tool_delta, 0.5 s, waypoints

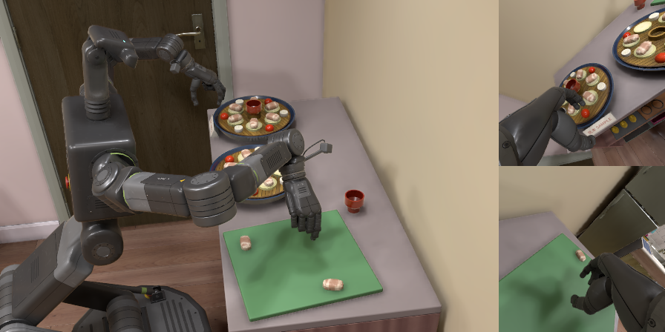R 99 971 1080, 0 100 0, 34 1 -94, 24, tips 15 20 124, 15 74 125, 7 44 74, -10 40 66, -21 39 60. L -189 945 1714, 0 100 0, -100 0 -5, 62, tips 15 -8 124, 24 -85 126, 6 -86 126, -10 -40 66, -22 -39 60. Base. Camera 1063, -3 58 81, 100 5 0

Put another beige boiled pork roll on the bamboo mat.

R504625520499500555501t500500500i500499500m500500500r500500500l500500500 L500500500500500500501t500501500i500500500m500500500r500500500l500500500 B500500500
